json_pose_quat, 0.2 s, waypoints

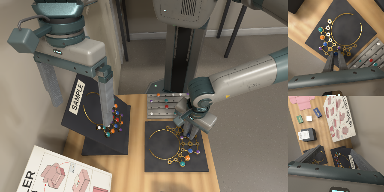R 808 -30 352, 25 0 -97, 0 -100 0, 128. L 602 209 25, 0 0 -100, -31 -95 0, 16. Base. Camera 961 211 697, -55 -28 -79, -40 91 -5
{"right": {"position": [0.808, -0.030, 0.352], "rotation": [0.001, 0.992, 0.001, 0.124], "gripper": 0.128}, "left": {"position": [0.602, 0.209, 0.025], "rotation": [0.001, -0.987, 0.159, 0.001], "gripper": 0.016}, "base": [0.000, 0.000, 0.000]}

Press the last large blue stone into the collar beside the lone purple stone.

{"right": {"position": [0.809, -0.030, 0.352]}, "left": {"position": [0.603, 0.209, 0.017], "rotation": [0.002, -0.987, 0.159, 0.000], "gripper": 0.000}}
